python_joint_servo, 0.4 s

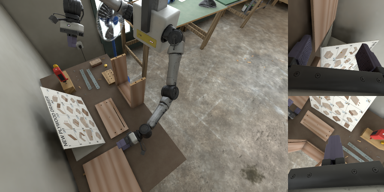R joints 130 25 -113 87 -74 53 33, 622 -58 1239, 56 31 -77, 48 -88 0, 0. L joints 41 30 -19 49 106 -25 -164, 760 416 839, 94 -29 -18, 17 -5 98, 94. Torso joints 283. Base. Camera 824 602 1700, -42 -33 -85, -67 74 5
right.servo_j([2.277, 0.428, -1.974, 1.524, -1.291, 0.931, 0.574])
right.gripper.move(0.000)
left.servo_j([0.714, 0.525, -0.331, 0.864, 1.852, -0.433, -2.862])
left.gripper.move(0.094)
torso.move(0.283)
base.move(0.000, 0.000, 0.000)

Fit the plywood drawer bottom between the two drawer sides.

right.servo_j([2.276, 0.428, -1.973, 1.520, -1.289, 0.932, 0.569])
left.servo_j([0.797, 0.454, -0.288, 0.708, 1.871, -0.474, -2.982])
base.move(0.000, 0.000, 0.001)
